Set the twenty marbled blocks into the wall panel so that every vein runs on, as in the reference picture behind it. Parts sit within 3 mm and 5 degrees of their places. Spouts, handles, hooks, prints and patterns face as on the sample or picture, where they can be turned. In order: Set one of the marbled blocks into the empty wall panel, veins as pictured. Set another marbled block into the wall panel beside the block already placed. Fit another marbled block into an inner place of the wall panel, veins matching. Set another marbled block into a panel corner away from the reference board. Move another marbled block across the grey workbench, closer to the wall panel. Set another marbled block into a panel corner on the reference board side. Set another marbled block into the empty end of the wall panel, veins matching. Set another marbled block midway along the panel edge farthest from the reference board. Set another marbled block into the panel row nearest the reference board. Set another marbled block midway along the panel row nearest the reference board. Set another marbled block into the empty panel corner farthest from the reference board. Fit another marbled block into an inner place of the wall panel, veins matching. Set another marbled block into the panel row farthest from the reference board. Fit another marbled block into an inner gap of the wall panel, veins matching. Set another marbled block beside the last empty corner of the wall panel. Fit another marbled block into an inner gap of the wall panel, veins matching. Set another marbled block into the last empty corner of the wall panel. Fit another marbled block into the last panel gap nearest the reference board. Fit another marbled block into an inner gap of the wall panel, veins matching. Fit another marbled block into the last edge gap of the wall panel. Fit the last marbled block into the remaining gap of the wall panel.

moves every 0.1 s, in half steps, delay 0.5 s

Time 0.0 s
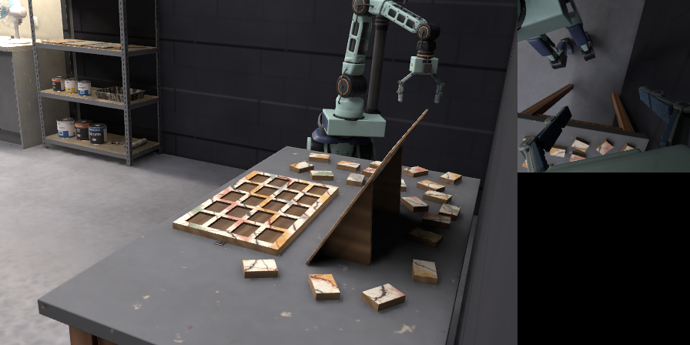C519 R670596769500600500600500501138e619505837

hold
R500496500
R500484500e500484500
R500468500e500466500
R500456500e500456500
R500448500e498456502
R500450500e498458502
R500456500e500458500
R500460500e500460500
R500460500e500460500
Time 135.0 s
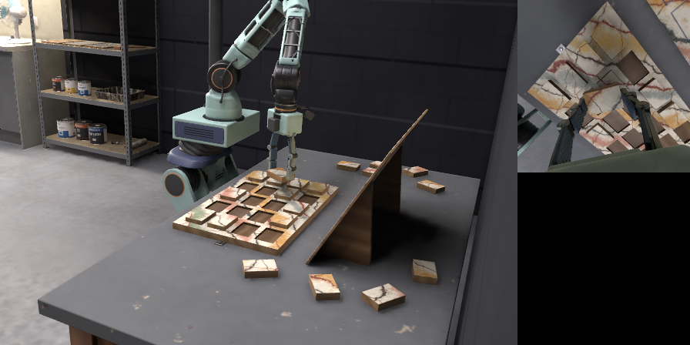C519 R523624614500600501552501415073e529496683

R477524424496552501500
R486524451497534499500
R494522477497516499500
R499518491
R502512499
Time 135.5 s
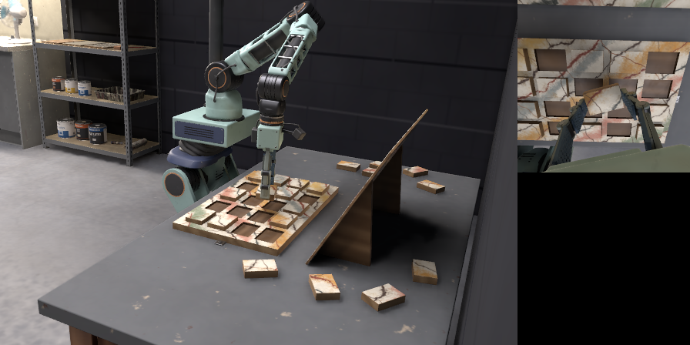C519 R512625581500600501477501403073e537516657

R500506500
hold
hold
hold
hold
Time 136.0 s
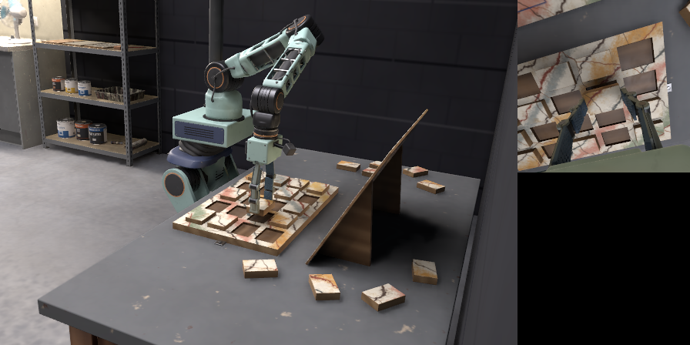C519 R509631571500600500456500410073e537526646

hold
R500504500501500497500
R502508499
R502514499
R503516501502500499500
R500514500
R499512498
R500512500
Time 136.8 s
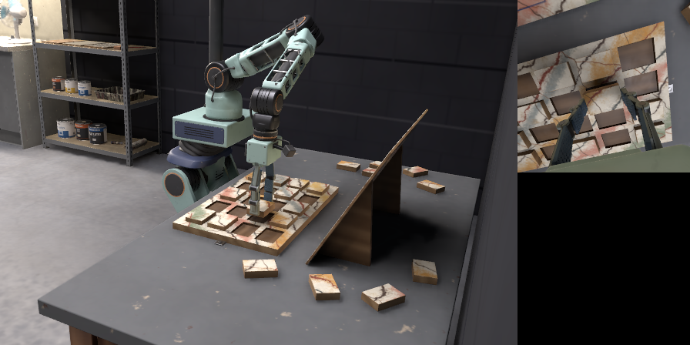C519 R509632571501600500457500410073e536526646

R500512500
R500508500
R500506500
hold
hold
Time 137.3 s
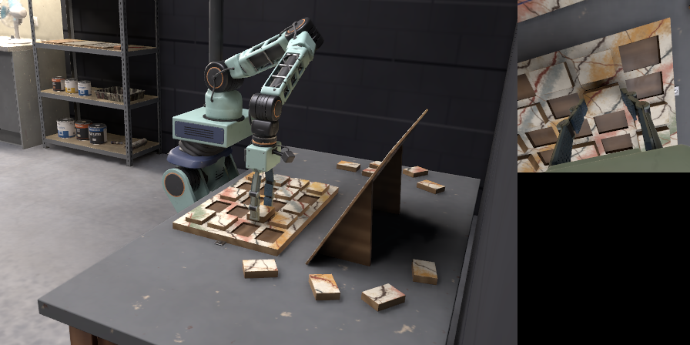C519 R509636571501600501457502410073e536528644

R500502500500500500510
R500500500500500500508
R500496500
R500488500
R500474500
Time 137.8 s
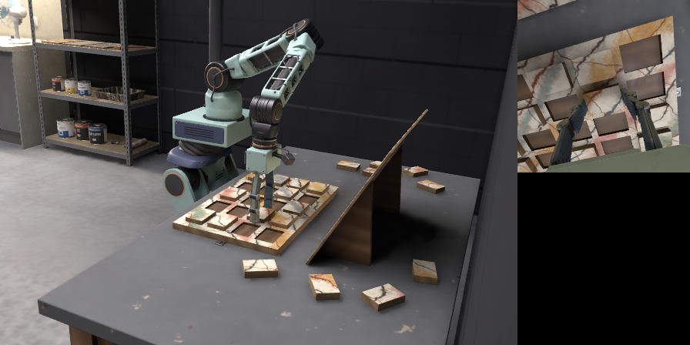C519 R509637571501600501457501410073e536529643

R501460502500500500486e502484513
R507456510500496500500
R518462519500488500500
R534470539500474500500
R555478562500460500500
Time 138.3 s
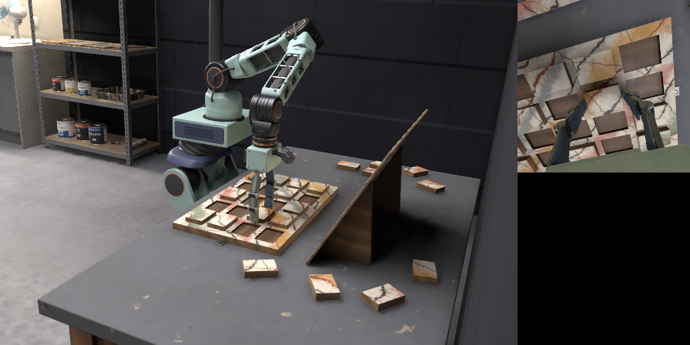C519 R509636571501600501457501410082e536528644

R573486581500450500500
R582494591501442502500e518464587
R588498597501438502500e515468589
R591500600503436501500e505466589
R587500598503438501500e498468582
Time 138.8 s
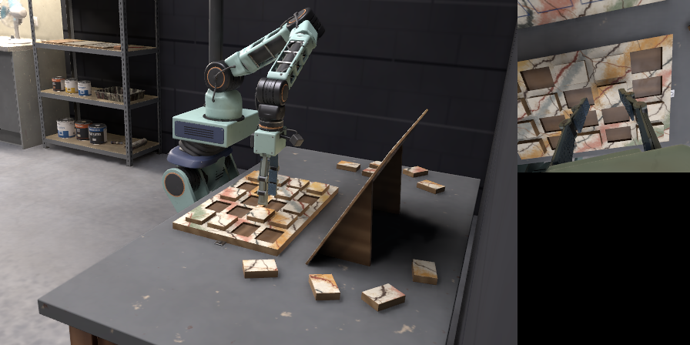C519 R515626577501600500470501405068e537521651

R587500598503438501500e494472579
R588500600500438500500e492476573
R590500599502438499500e490478570
R590500599502436499500
R590502599500436500500
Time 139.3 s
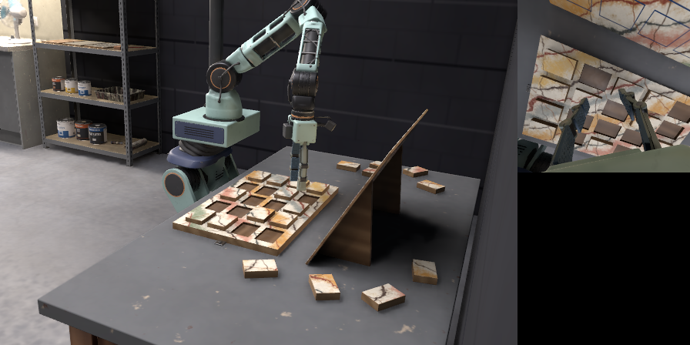C519 R538625603500600501525500403068e541510675

R588500600500438500500
R588500600503438501500
R590500599502438499500e499504544
R590500599502438499500
R589502601500436500500
